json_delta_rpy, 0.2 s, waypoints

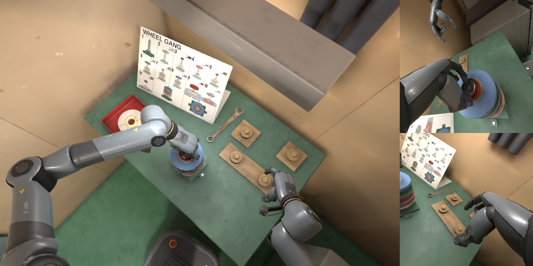R 563 -98 229, -7 23 -97, 96 28 -1, 48, tips 17 2 124, 27 90 125, 6 44 75, -13 40 67. L 525 205 182, 0 1 -100, -22 98 1, 7, tips 18 -30 107, 25 -61 107, 6 -45 63, -14 -42 56. Base. Camera 351 18 1076, 28 20 -94, 53 -85 -2

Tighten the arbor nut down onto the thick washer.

{"right": {"position": {"x": 0.9, "y": 0.0, "z": -0.6}, "rotation": {"roll": 0.0, "pitch": 0.1, "yaw": 0.0}, "thumb": {"thumb_x": 0.1, "thumb_y": 0.0, "thumb_z": 0.0}, "index": {"index_x": 0.0, "index_y": -0.2, "index_z": -0.4}, "middle": {"middle_x": 0.0, "middle_y": 0.1, "middle_z": -0.6}, "ring": {"ring_x": 0.0, "ring_y": -0.8, "ring_z": -0.5}}, "left": {"position": {"x": 1.0, "y": -2.4, "z": -3.1}, "rotation": {"roll": 0.1, "pitch": 0.5, "yaw": -18.0}, "grip": 0.00, "thumb": {"thumb_x": 1.5, "thumb_y": -13.6, "thumb_z": -5.4}, "index": {"index_x": -0.9, "index_y": 11.2, "index_z": -5.6}, "middle": {"middle_x": 0.0, "middle_y": 0.2, "middle_z": 0.5}, "ring": {"ring_x": 0.2, "ring_y": 0.4, "ring_z": 0.0}}, "base": {"forward": 0.0, "left": 0.1, "turn_left": 0.0}}
